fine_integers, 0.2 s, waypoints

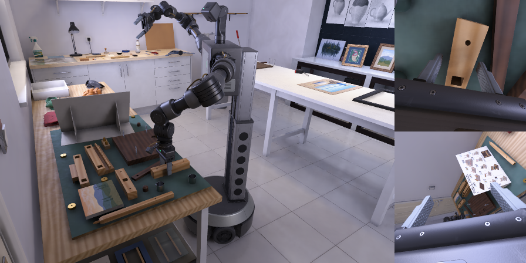R 550 -282 592, 60 62 -50, -1 -63 -78, 110. L 389 521 37, 0 0 -100, 41 -91 0, 66. Base. Camera 372 1572 736, -11 -89 -43, -99 12 1
54991,-28218,59167,-21572,3534,-7200,11000,38890,52120,3694,-30725,-6529,6,6601,0,0,0

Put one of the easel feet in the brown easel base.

54964,-28225,59203,-21569,3533,-7202,11000,38880,52096,3385,-30737,-6526,-28,6601,0,1,0
